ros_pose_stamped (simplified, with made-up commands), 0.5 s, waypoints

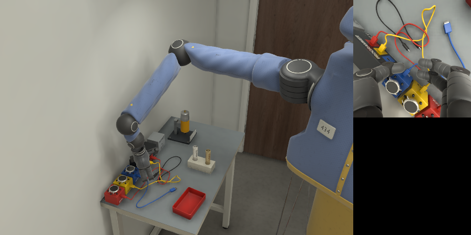R 456 -723 71, -25 -15 -95, 37 90 -24, 27, tips 0 -27 160, 15 22 160, -15 22 160. Base. Camera 1133 431 1243, -50 -67 -54, -79 61 -2
pose: {position: {x: 0.4562, y: -0.7227, z: 0.0708}, orientation: {x: -0.201, y: -0.968, z: 0.102, w: 0.110}}
gripper: {position: 0.0268}
thumb: {thumb_x: 0.0000, thumb_y: -0.0274, thumb_z: 0.1595}
index: {index_x: 0.0152, index_y: 0.0222, index_z: 0.1604}
middle: {middle_x: -0.0152, middle_y: 0.0216, middle_z: 0.1604}
base: {forward: 0.0000, left: 0.0000, turn_left: 0.000}

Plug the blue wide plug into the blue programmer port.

pose: {position: {x: 0.4558, y: -0.7199, z: 0.0748}, orientation: {x: -0.203, y: -0.968, z: 0.100, w: 0.111}}
gripper: {position: 0.0225}
thumb: {thumb_x: 0.0000, thumb_y: -0.0239, thumb_z: 0.1591}
index: {index_x: 0.0152, index_y: 0.0219, index_z: 0.1604}
middle: {middle_x: -0.0152, middle_y: 0.0217, middle_z: 0.1605}
base: {forward: -0.0001, left: 0.0001, turn_left: 0.000}
